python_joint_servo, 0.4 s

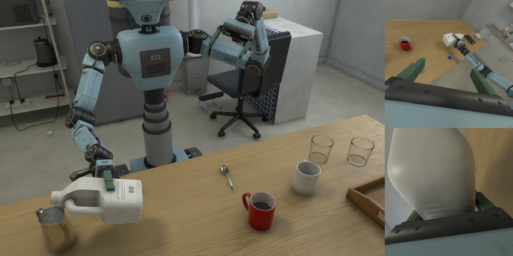R joints 46 27 -32 63 -13 -15 -50, 752 -330 135, 100 0 -4, -4 -24 -97, 92. L joints 70 41 -17 110 -89 89 17, 458 177 424, 48 -74 -48, -74 -63 22, 110. Torso joints 172. Camera 1426 -319 784, -79 29 -54, 36 93 -2
right.servo_j([0.795, 0.479, -0.551, 1.107, -0.235, -0.263, -0.872])
right.gripper.move(0.092)
left.servo_j([1.228, 0.721, -0.301, 1.925, -1.550, 1.554, 0.304])
left.gripper.move(0.110)
torso.move(0.172)

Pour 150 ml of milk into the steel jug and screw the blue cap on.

right.servo_j([0.791, 0.474, -0.527, 1.120, -0.228, -0.253, -0.854])
right.gripper.move(0.083)
left.servo_j([1.225, 0.724, -0.297, 1.930, -1.548, 1.554, 0.306])
